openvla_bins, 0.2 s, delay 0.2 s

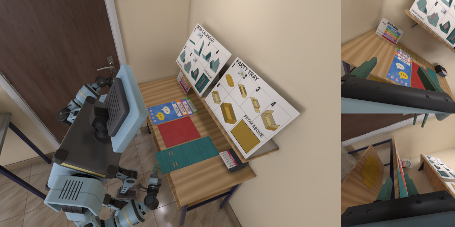R -94 341 1170, 6 -73 68, 4 -68 -74, 34. L -284 -208 1338, 87 3 50, 44 42 -79, 110. Base. Camera 1106, 0 -66 -75

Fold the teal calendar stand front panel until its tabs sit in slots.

128 128 127 128 128 128 78 128 128 128 128 128 128 255 128 128 128
